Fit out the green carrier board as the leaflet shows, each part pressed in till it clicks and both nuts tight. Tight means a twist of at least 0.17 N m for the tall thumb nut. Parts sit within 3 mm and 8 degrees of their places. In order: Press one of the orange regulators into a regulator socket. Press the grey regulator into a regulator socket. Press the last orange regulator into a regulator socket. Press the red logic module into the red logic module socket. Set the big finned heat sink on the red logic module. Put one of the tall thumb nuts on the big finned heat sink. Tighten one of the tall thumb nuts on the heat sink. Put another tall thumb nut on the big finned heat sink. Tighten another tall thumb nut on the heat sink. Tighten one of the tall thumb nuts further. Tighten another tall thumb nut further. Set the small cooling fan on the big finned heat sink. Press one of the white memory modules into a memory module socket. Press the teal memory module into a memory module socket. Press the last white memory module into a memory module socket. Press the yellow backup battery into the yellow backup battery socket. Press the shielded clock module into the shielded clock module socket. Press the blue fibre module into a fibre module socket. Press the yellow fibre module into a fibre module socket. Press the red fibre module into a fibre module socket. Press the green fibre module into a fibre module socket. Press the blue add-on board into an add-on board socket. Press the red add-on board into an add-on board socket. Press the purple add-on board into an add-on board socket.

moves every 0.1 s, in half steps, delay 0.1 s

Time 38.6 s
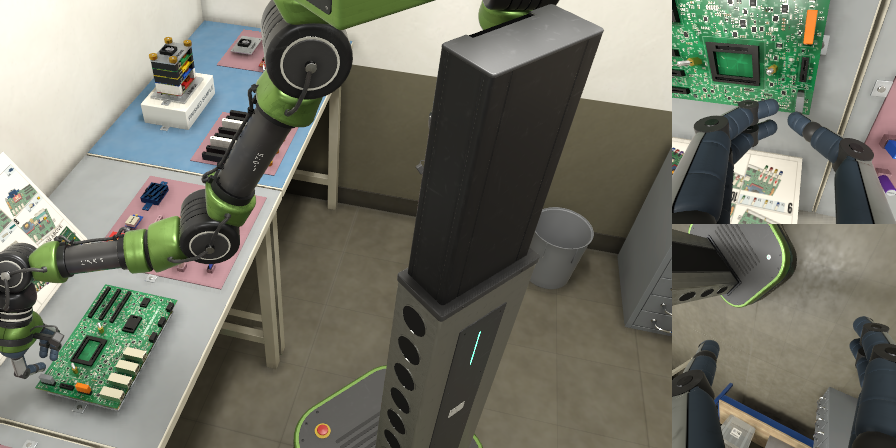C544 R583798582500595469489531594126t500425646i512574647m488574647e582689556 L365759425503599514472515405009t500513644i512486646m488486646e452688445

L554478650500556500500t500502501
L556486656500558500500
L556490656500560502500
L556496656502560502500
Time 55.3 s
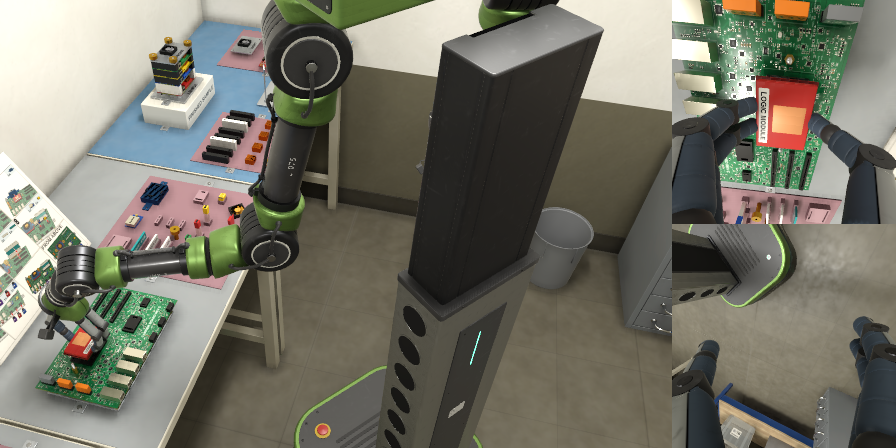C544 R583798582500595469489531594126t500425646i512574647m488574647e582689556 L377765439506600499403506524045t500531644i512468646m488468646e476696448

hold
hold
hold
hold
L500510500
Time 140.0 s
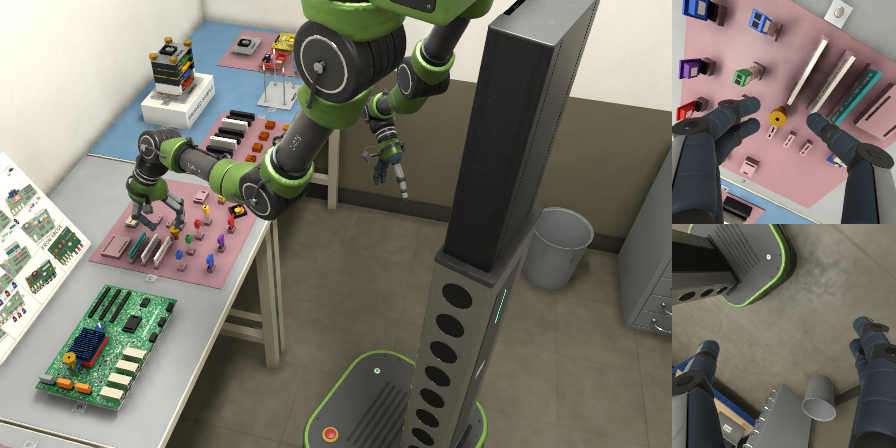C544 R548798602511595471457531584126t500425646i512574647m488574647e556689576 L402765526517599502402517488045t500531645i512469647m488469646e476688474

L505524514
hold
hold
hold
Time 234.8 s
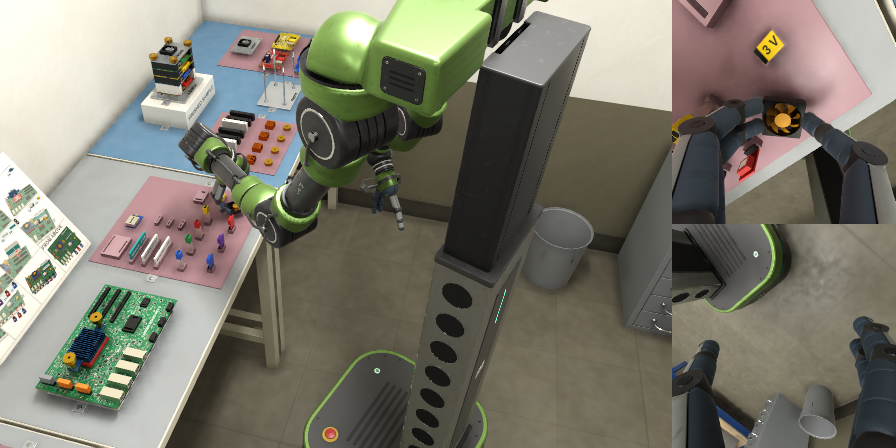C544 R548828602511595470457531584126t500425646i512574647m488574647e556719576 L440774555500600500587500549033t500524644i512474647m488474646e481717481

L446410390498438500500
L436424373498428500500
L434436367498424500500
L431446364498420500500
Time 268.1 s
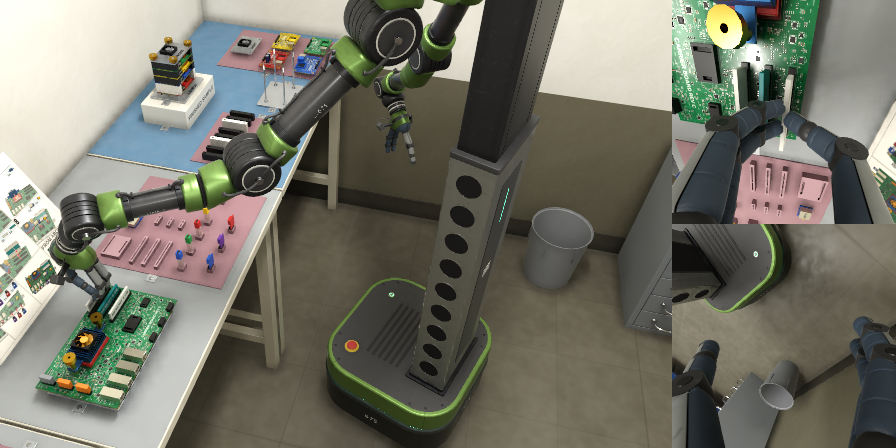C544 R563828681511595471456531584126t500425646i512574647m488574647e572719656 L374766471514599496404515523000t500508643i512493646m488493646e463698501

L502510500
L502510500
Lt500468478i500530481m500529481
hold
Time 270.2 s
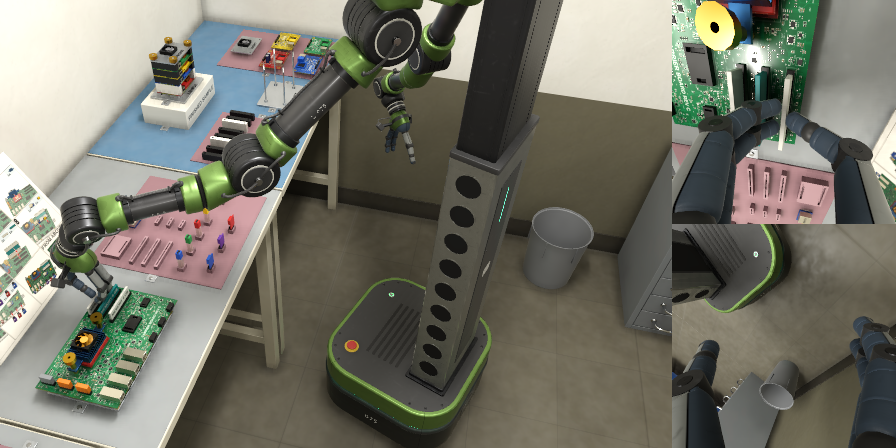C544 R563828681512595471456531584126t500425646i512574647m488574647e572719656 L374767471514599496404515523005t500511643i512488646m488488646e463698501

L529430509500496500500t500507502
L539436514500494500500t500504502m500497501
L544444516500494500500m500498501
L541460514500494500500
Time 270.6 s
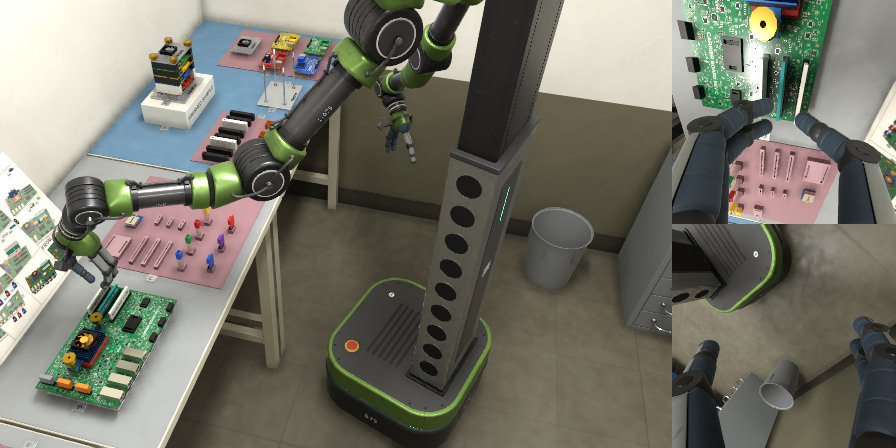C544 R563828681511595471456531584126t500425646i512574647m488574647e572719656 L379755473514599497403514521021t500520645i512481646m488481646e467703503

L533472511500494500500
L521486506
hold
hold
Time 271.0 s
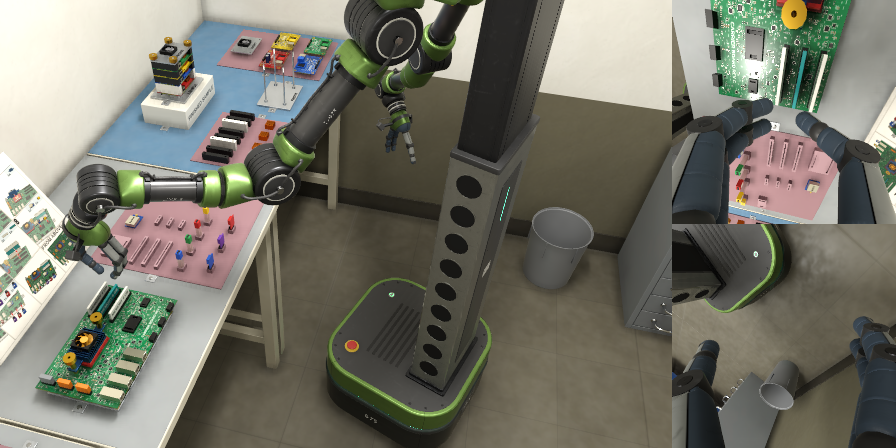C544 R563828681511595471456531584126t500425646i512574647m488574647e572719656 L384751475514599497403514518022t500520646i512481646m488481647e472707505

L502498500
hold
B500500499
B501497491
B504490475
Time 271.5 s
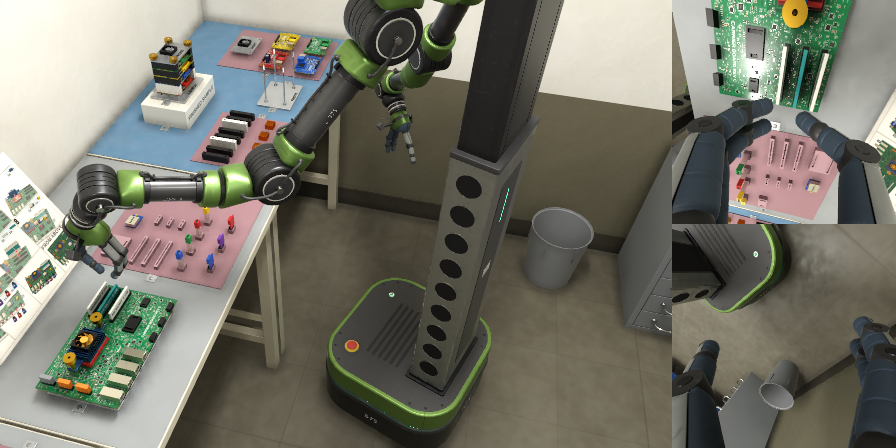C544 R563828681511595471456531584126t500425646i512574647m488574647e572719656 L383751475514599497403514518022t500520646i512481646m488481647e472707505

B507482458
B510476445
B511473437
B511472434
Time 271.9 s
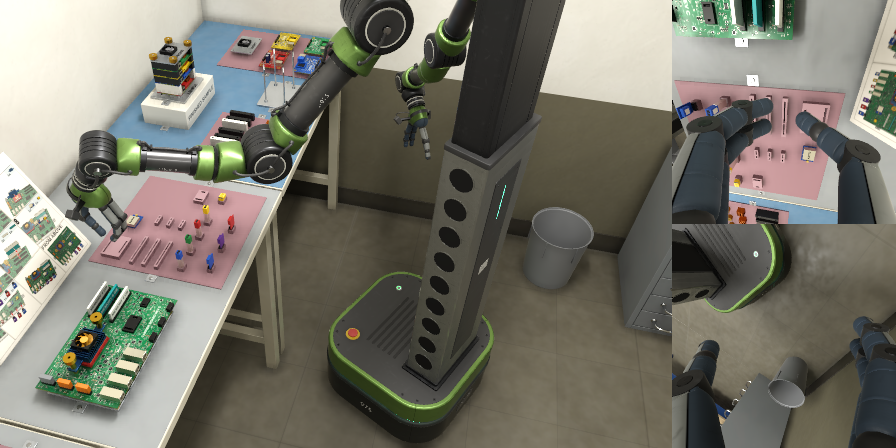C544 R581827690507595470468531589126t500425646i512574647m488574647e584719663 L375751510513599495406514531022t500520646i512481646m488481647e468708524

B510473436
B508476444
B506482457
B504490474
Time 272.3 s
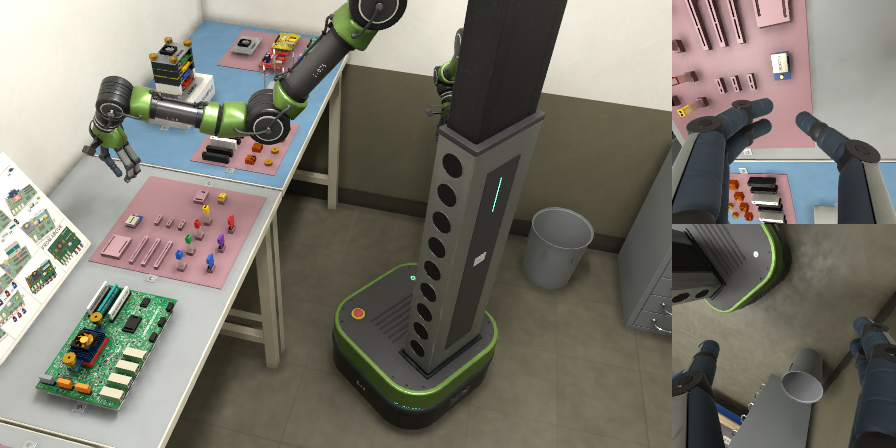C544 R608828698501595468484532594126t500425646i512574647m488574647e606719670 L373750559512599492413514547022t500520646i512481646m488481647e466708556

hold
hold
hold
hold
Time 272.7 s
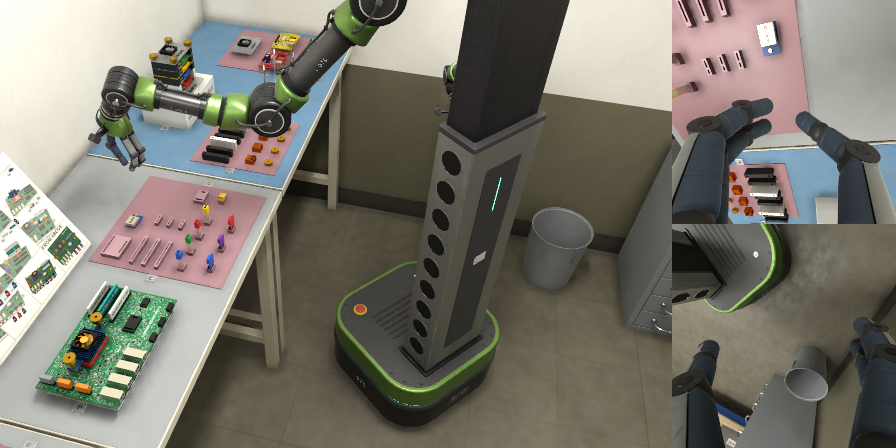C544 R612828698501595469487531594126t500425646i512574647m488574647e611719672 L372751565512599492415514550022t500520646i512481646m488481647e466708564

hold
hold
L526498502500496500500
L550504499500492500500
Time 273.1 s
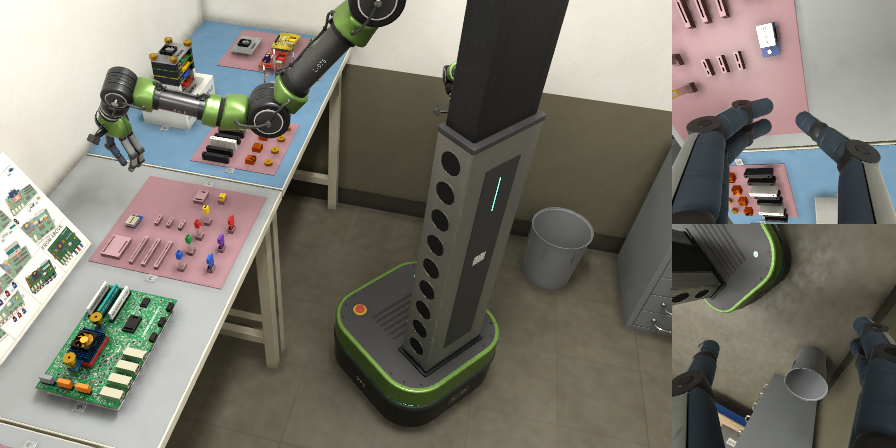C544 R611828699501595469487531594126t500425646i512574647m488574647e611719672 L372750566512599492415514550022t500520646i512481646m488481647e466707564

L588514500502486502500
L621518503502482502500
L649524507502478502500
L661528507502476502500
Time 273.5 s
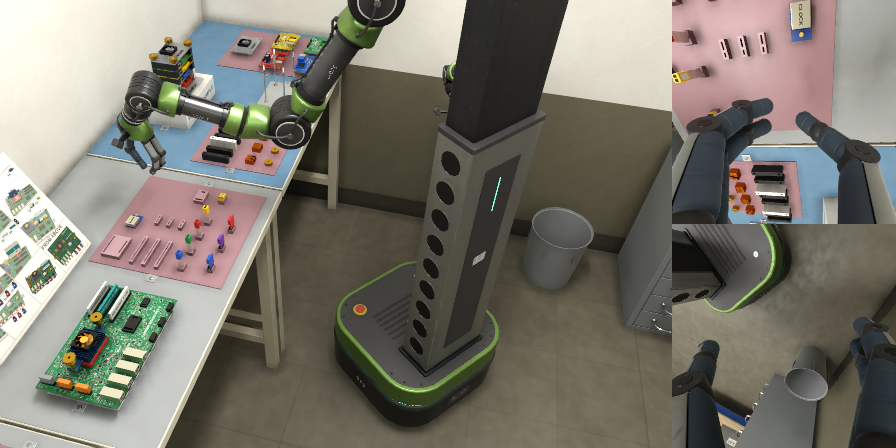C544 R611828698501595469487531594126t500425646i512574647m488574647e611719672 L388753566512599494410513542022t500520646i512481646m488481647e478716564

L663534507502476502500
L657540506502476502500
L637544506502480502500
L613548504500484500500
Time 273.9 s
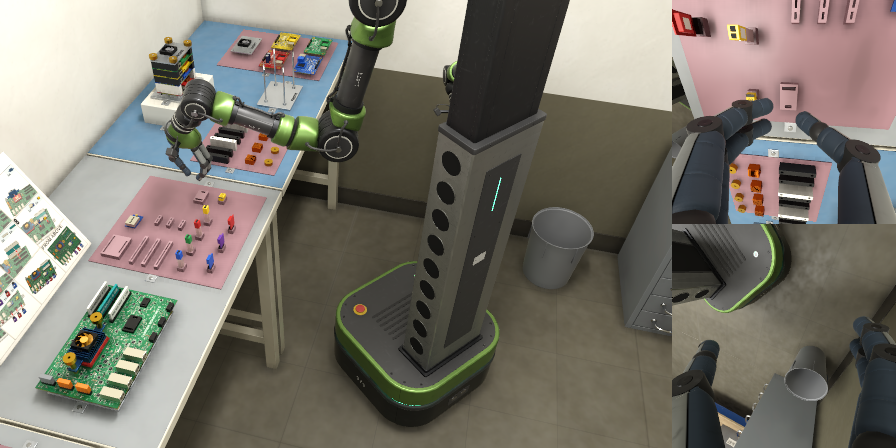C544 R612828699501595469487531594126t500425646i512574647m488574647e611719672 L416759567510599497405510529022t500520646i512481646m488481647e507726565

L577550503500490500500
L544552502500494500500
L518550500
L506548497
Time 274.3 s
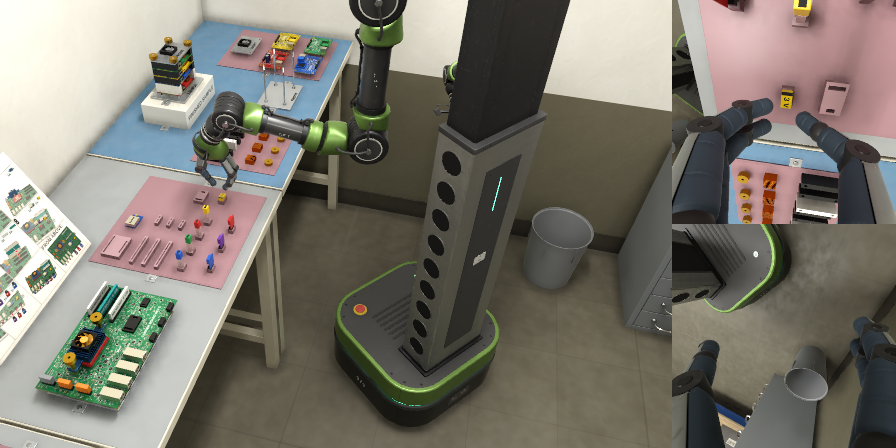C544 R612828699501595469487531594126t500425646i512574647m488574647e611719672 L429768568510600498403510523022t500520646i512481646m488481647e525728566

L500544498
L500540498
L502526498
hold
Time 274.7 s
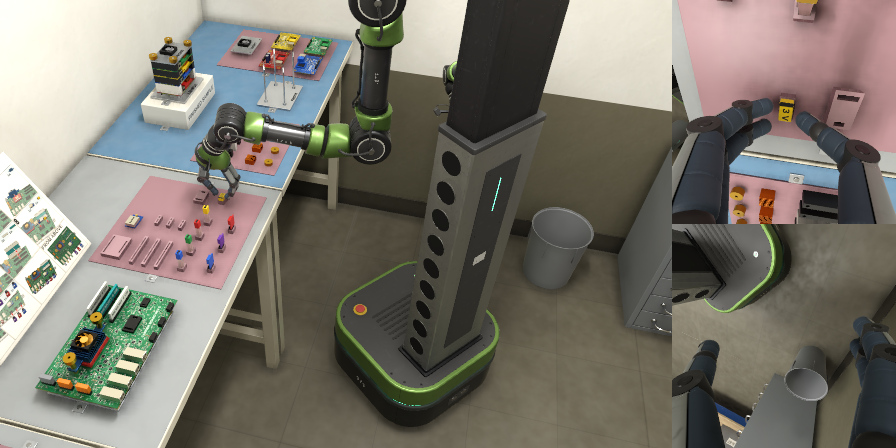C544 R611828699501595469487531594126t500425646i512574647m488574647e611719672 L429776568510599498403510523022t500520646i512481646m488481647e527728566

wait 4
L500500498
L498500498
hold
hold
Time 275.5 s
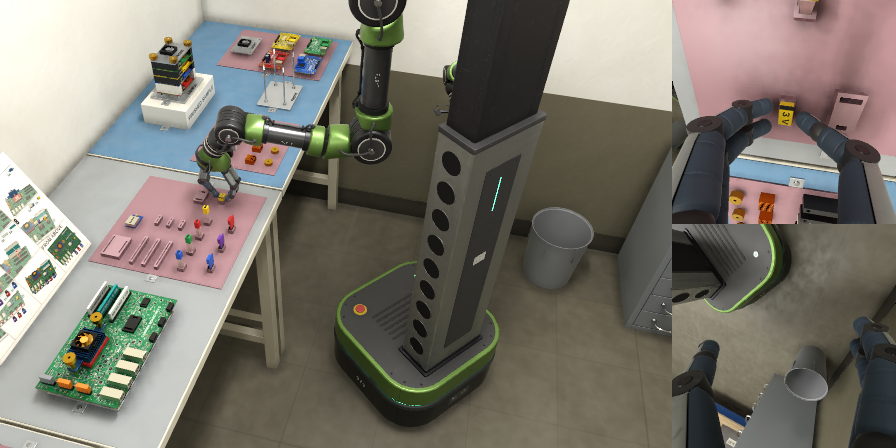C544 R612828699501595469487531594126t500425646i512574647m488574647e611719672 L429777568510600498403510523022t500520646i512481646m488481647e527728566

hold
L500502496
L499504494500500498500
hold
hold
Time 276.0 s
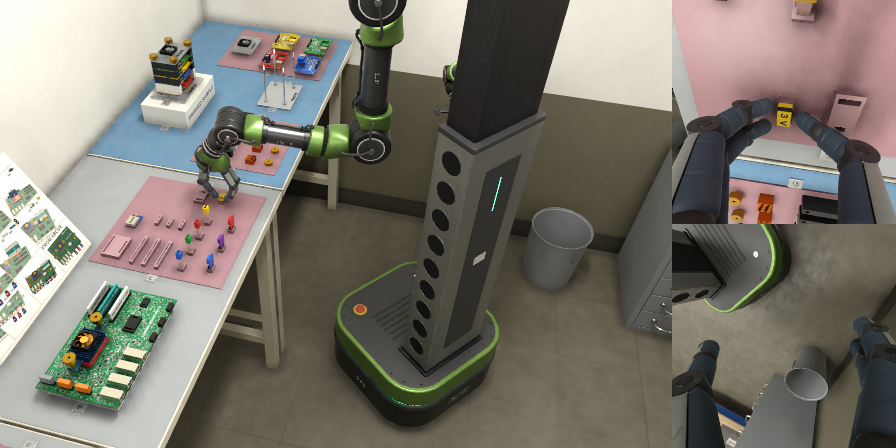C544 R612828699501595469487531594126t500425646i512574647m488574647e611719672 L429777567510599498403510523022t500520646i512481646m488481647e526728566

hold
L502500498t500496500i500503500m500504500
Lt500495500i500504500m500505500
Lt500495500m500505500
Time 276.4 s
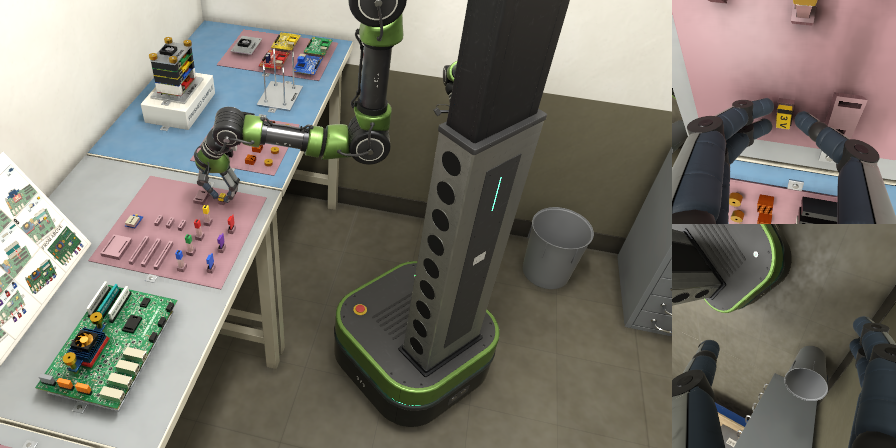C544 R612828699501595469487531594126t500425646i512574647m488574647e611719672 L429778567511599498403511523019t500518646i512482646m488482647e526728566

Lt500495500i500504501m500505500
Lt500495500i500504501m500505500
Lt500499500i500505500m500501500
Lt500494497i500505498m500505498
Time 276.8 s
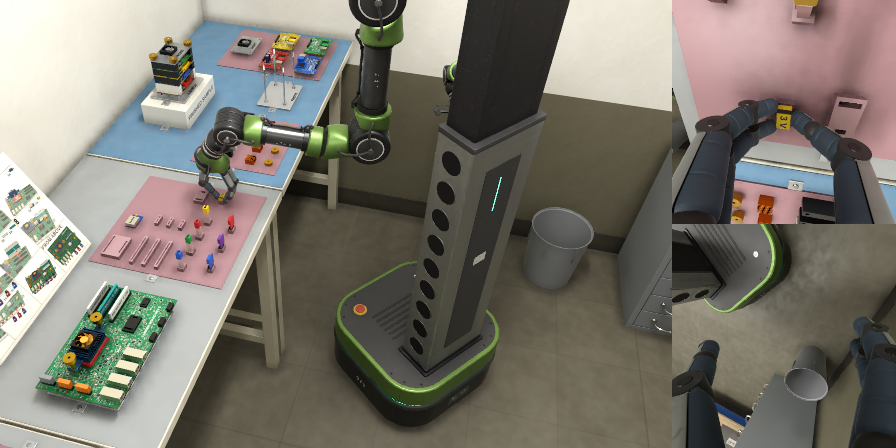C544 R612828699501595469487531594126t500425646i512574647m488574647e611719672 L429778567511599498403511523011t500514646i512486647m488486647e526728566

Lt500482491i500513494m500514494
Lt500472484i500520489m500522489
L500494498t500471482i500523488m500524488
L499474494t500472483
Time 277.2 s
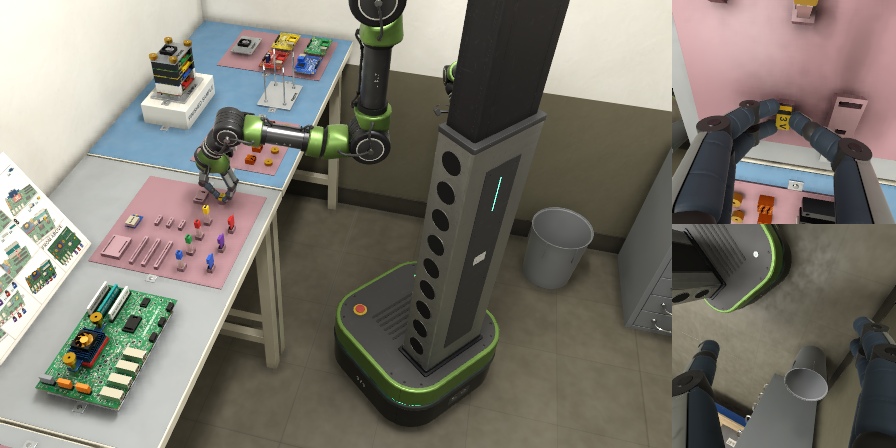C544 R612828699501595469487531594126t500425646i512574647m488574647e611719672 L429778567511599498403511523007t500512644i512487646m488487646e526728566

L497452484t500473484m500524488
L488430455
L477418420
L465420385
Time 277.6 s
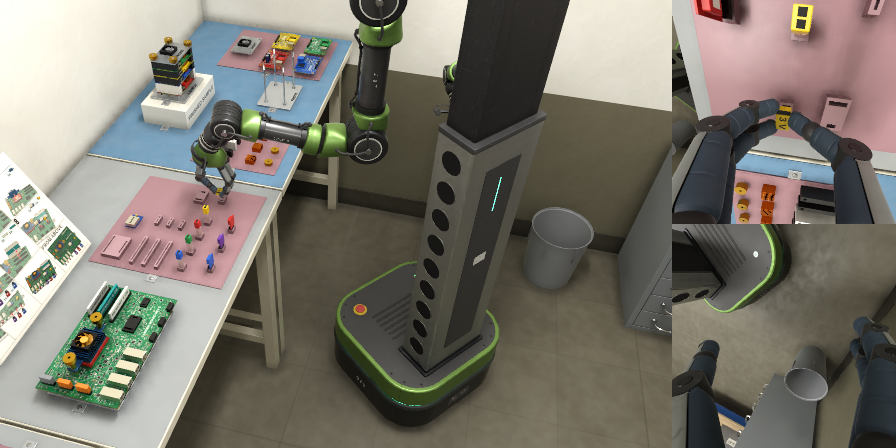C544 R612828699501595469487531594126t500425646i512574647m488574647e611719672 L428769563510599498403511523007t500512644i512487646m488487646e524728566

L459432363500500498500
L456448349
L456458343
L455468339498500498500
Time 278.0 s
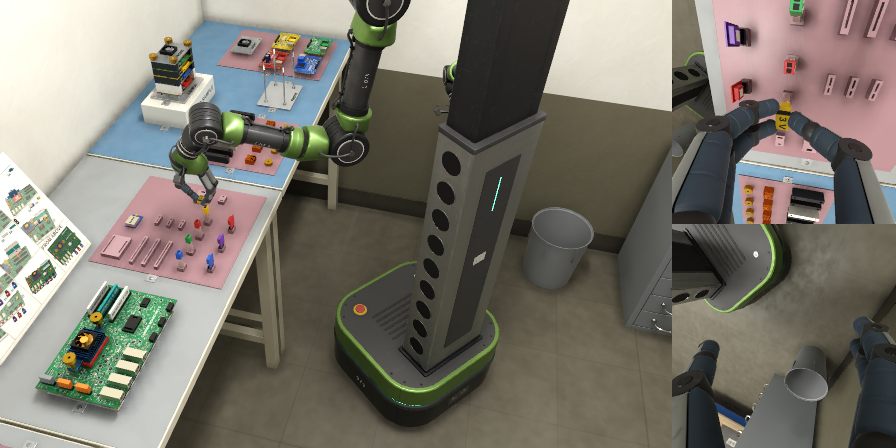C544 R611828699501595469487531594126t500425646i512574647m488574647e611719672 L420758539511599498403511523007t500512644i512487646m488487646e511727562

L455474339
L453484340
L453492340
L453502340
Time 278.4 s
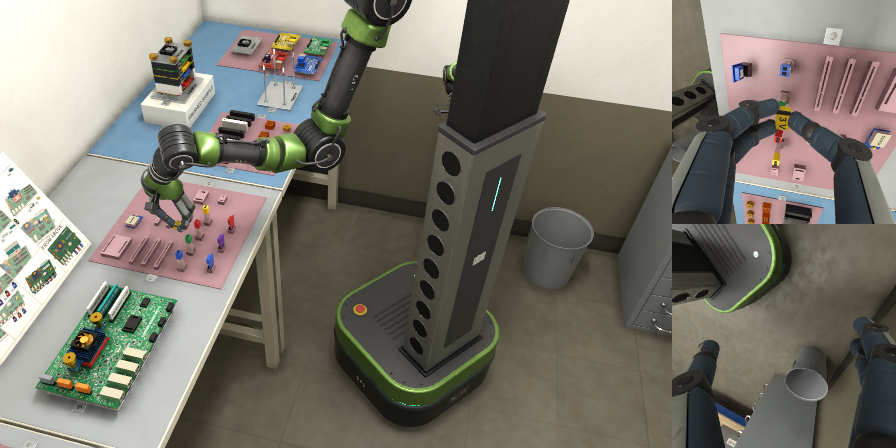C544 R611828699501595469487531594126t500425646i512574647m488574647e611719672 L411754511512599498403512523007t500512644i512487646m488487646e495722550

L455510341498500500500
L459524353
L464536367498500500500
L473548400
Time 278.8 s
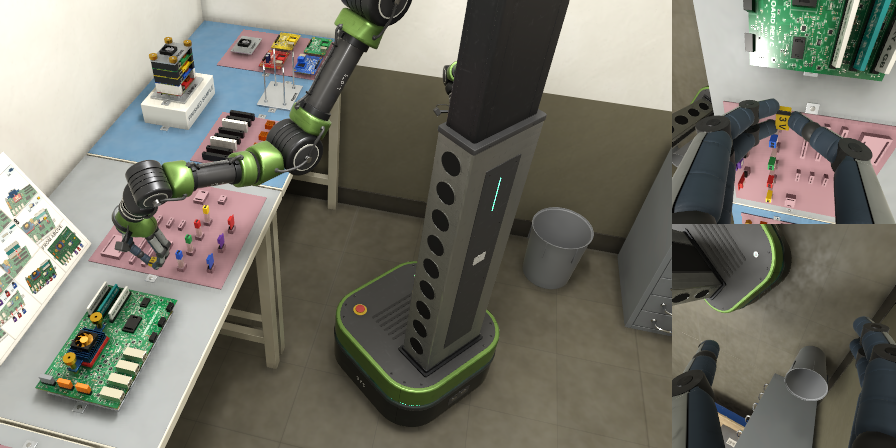C544 R611828698501595469487531594126t500425646i512574647m488574647e611719672 L403757484513599498403513523007t500512644i512487646m488487646e482712534

L482554431t500474485i500524488m500525487
L491552465
L497544484
L502528496
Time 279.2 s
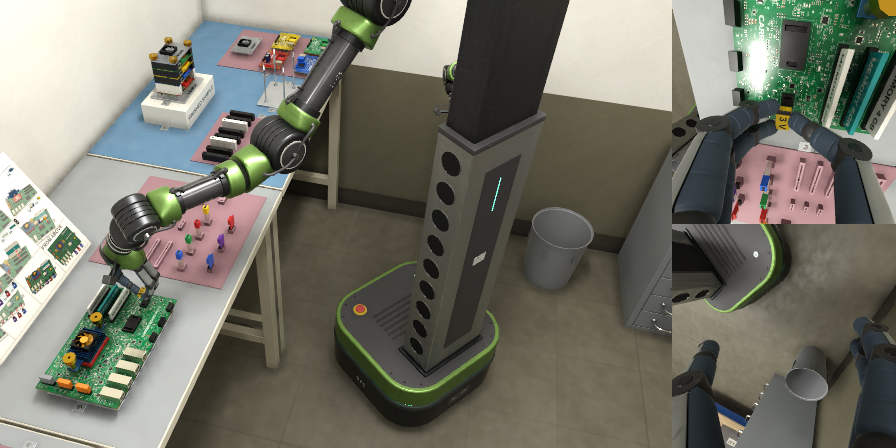C544 R611828698501595469487531594126t500425646i512574647m488574647e611719672 L399766472513599498404513523007t500512644i512487646m488487646e475703525

L502512500
hold
hold
hold
hold
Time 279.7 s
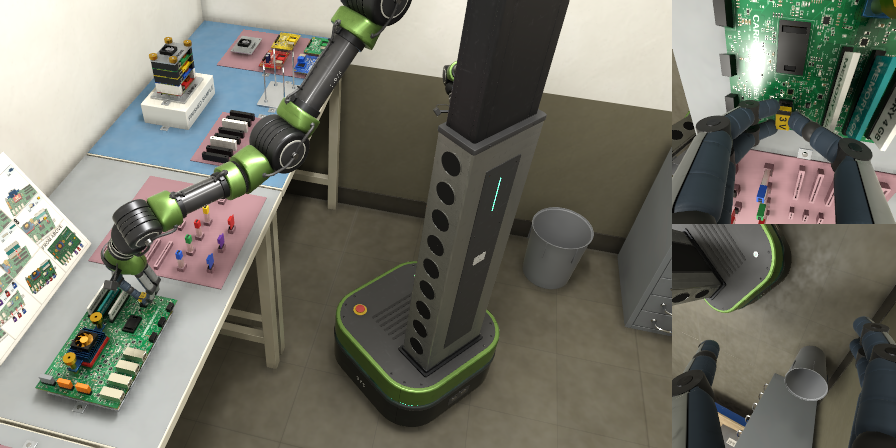C544 R611828698501595469487531594126t500425646i512574647m488574647e611719672 L399769472513599497403513523007t500512644i512487646m488487646e475702524

hold
L504498502
hold
hold
L504496500
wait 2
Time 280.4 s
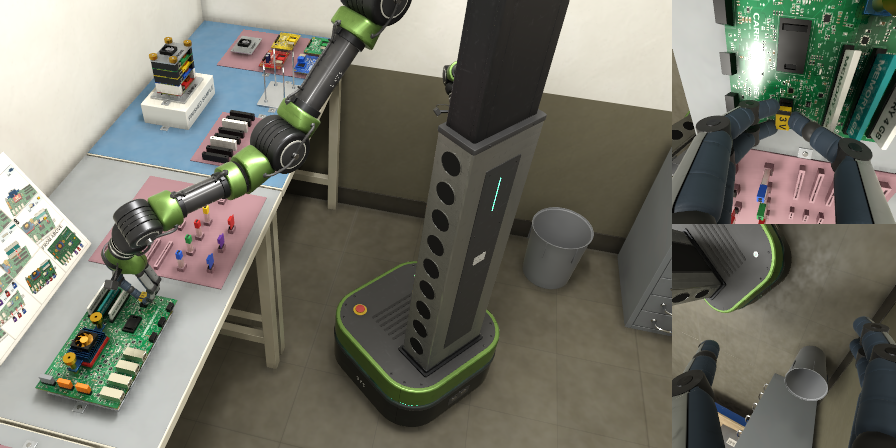C544 R611828698501595469487531594126t500425646i512574647m488574647e611719672 L399768472513599497403513523007t500512644i512487646m488487646e475702525

L502500498502502500500
L502502498502504498500t500474486
hold
L504502500500504500500
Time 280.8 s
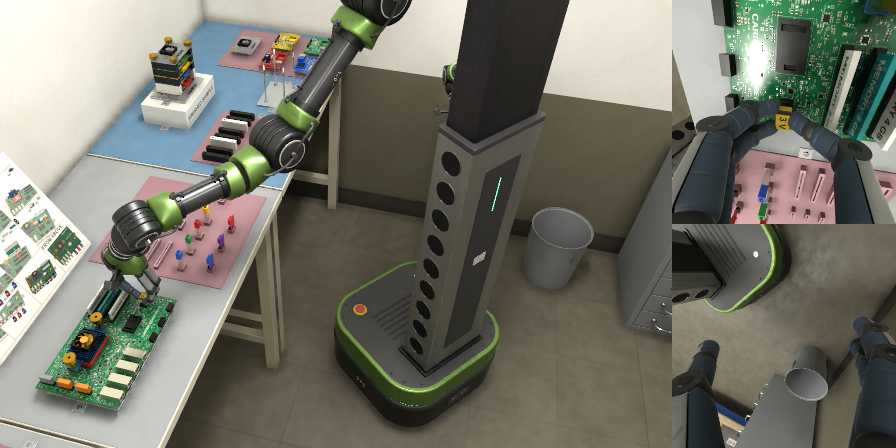C544 R611828698501595469487531594126t500425646i512574647m488574647e611719672 L399769472513599498404513524007t500512644i512487646m488487646e475702524

L504506500
L504508500
L504510500
L502508500
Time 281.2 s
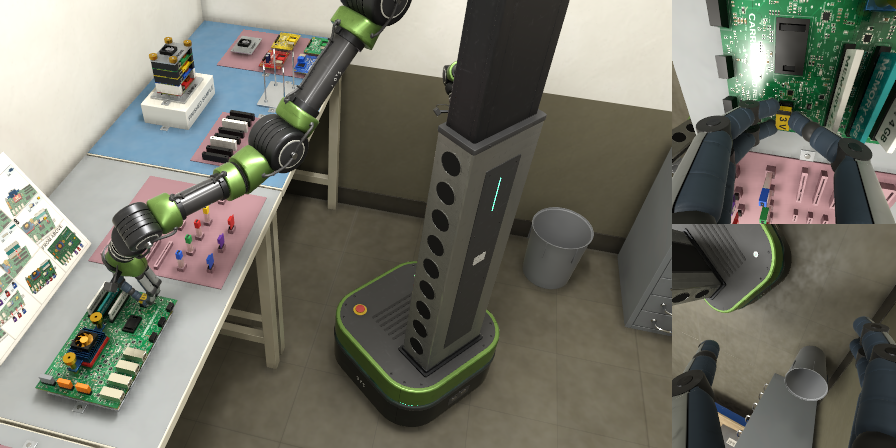C544 R611828699501595469487531594126t500425646i512574647m488574647e611719672 L399770472513599498404513525007t500512644i512487646m488488646e474701524

L502506500
hold
L504502500
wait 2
L504510500
L504518500
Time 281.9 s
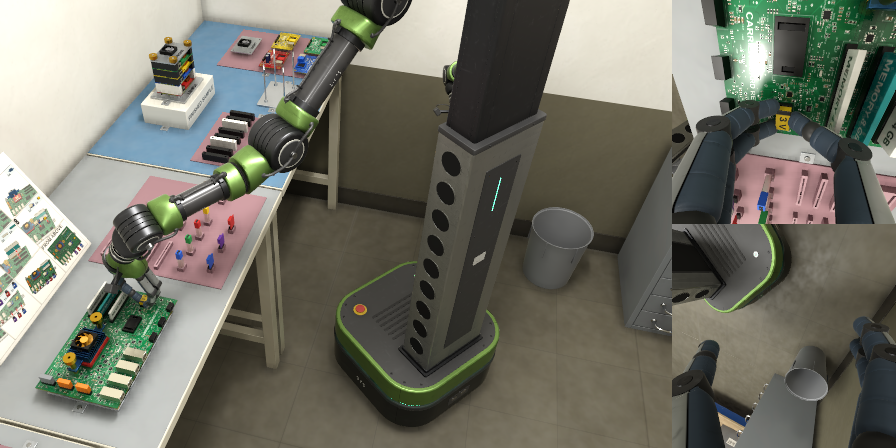C544 R611828699501595469487531594126t500425646i512574647m488574647e611719672 L399771472513599497404513525007t500512644i512487646m488488646e474701524

L504522500
L504524500
L504524500
Lt500472484i500523489m500523489
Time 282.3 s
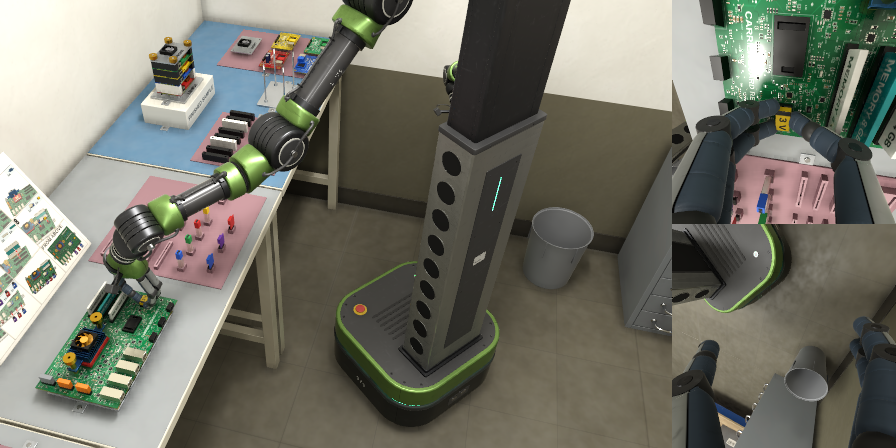C544 R612828699501595468487531594126t500425646i512574647m488574647e611719672 L399772472512599497404513525007t500512644i512487646m488488646e474700523

hold
L504524500
hold
L504522500t500479489i500518492m500518492
L504514500t500493497i500507498m500507498
L504504500t500501500i500499500m500499500
L506498499t500502500i500498500m500498500
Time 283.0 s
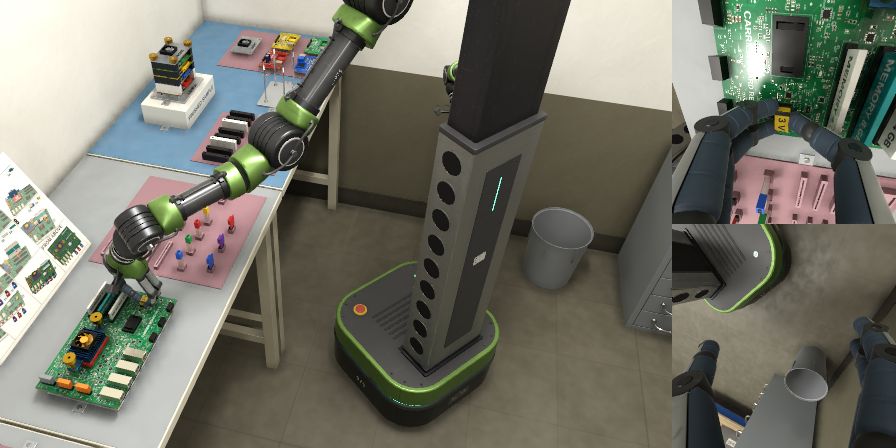C544 R612828699501595468487531594126t500425646i512574647m488574647e611719672 L399772472513599497404513525008t500511643i512486646m488486646e473700523

L506492497t500503500i500497500m500497500
L512478497t500504500i500497500m500497500
L514464499t500514501i500489500m500488500
L509454509t500522501i500484500m500484500
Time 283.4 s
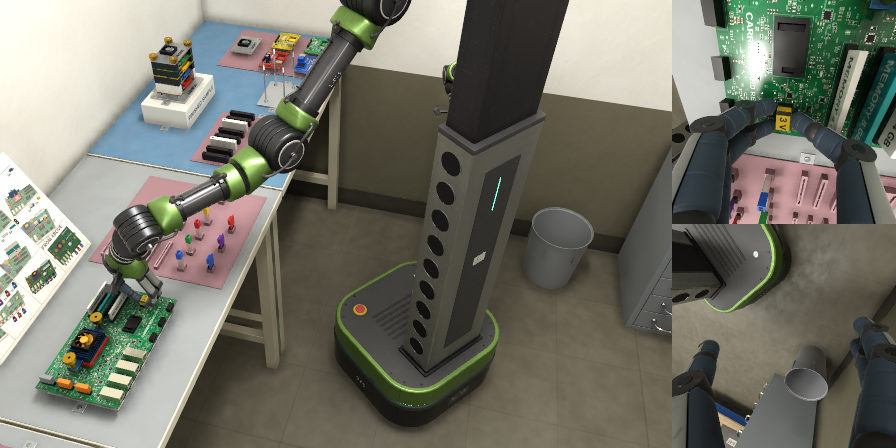C544 R611828698501595469487531594126t500425646i512574647m488574647e611719672 L399771471513599498404513525015t500516644i512483646m488483646e475702524

L498452526t500518501
L482460562t500508500
L467470595502500502500t500501500i500497500
L455482623502500504500
